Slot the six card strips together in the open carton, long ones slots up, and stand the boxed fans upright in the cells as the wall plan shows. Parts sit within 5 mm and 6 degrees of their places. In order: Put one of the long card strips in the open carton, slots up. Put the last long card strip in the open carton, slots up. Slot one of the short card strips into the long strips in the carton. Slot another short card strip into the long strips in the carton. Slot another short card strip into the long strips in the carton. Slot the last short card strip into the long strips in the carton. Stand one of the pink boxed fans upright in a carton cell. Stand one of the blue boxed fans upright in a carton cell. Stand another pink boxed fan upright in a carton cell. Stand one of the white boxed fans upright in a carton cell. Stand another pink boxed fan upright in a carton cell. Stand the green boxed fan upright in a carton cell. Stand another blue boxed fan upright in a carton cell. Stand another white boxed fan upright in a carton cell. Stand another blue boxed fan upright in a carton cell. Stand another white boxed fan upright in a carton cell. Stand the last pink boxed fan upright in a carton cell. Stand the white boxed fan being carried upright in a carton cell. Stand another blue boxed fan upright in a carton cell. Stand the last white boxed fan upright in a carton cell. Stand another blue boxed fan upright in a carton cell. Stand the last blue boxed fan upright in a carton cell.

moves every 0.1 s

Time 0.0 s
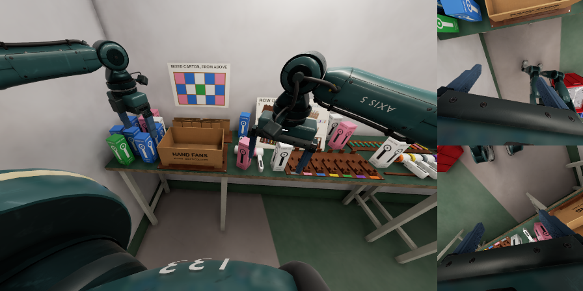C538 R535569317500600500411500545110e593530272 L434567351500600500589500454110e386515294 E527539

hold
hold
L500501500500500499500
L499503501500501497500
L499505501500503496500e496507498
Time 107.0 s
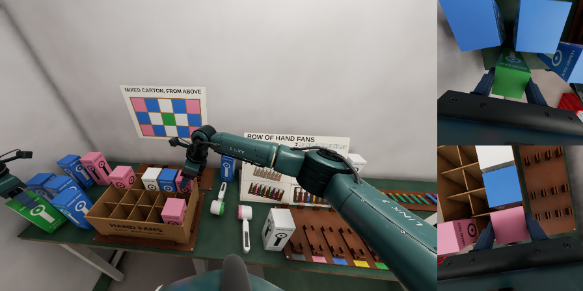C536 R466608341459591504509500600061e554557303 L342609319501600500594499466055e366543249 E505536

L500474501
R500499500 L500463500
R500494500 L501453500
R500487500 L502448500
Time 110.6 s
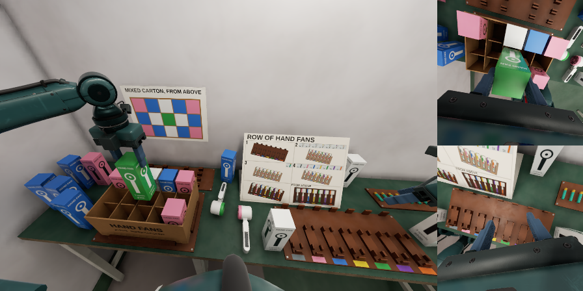C536 R636598315485591539594500535064e634540220 L435576328499600499600500490055e379530281 E505536

R555501491500510500500
R554501491500511499500
R554501491500511499500
R555501491500510500500
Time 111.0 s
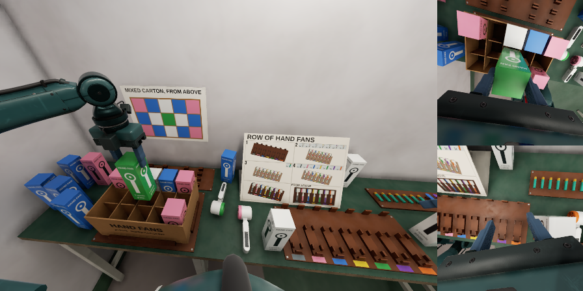C536 R660598311492591541598500520064e634540220 L435576328499600499600500490055e379530281 E505536

R555502491500510500500
R553502491500510499500
R546501492500509499500
R537501494500508500500
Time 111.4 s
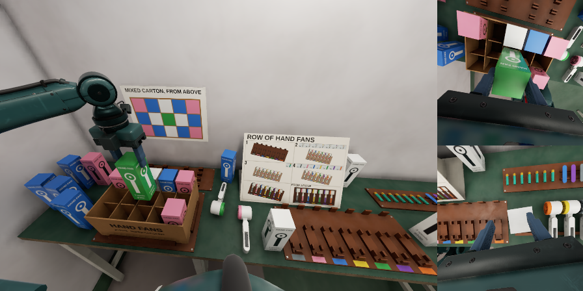C536 R681599307497591542600500506064e634543226 L435576328499600499600500490055e379530281 E505536

R528501496499506500500
R520500497499504499500
R510500499500502499500
R503500499
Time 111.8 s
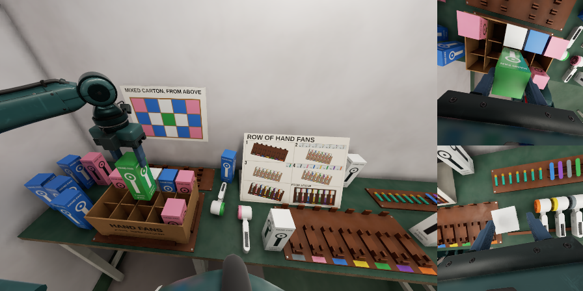C536 R689599306500591541600500501064e634545232 L435576328499600499600501490055e379530281 E505536

hold
hold
L500503501
L500507502
L499511501
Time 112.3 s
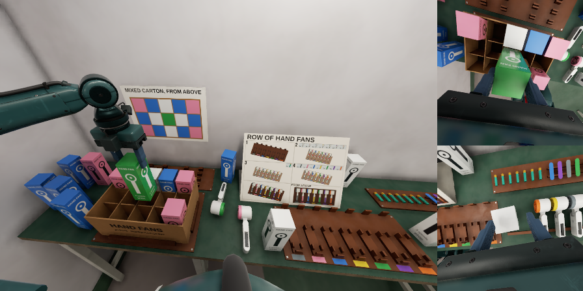C536 R689599306500591541600500501064e634545232 L435577329499600499600501490055e379531281 E505536

L500514501
L500516500
L500518500
L500522500
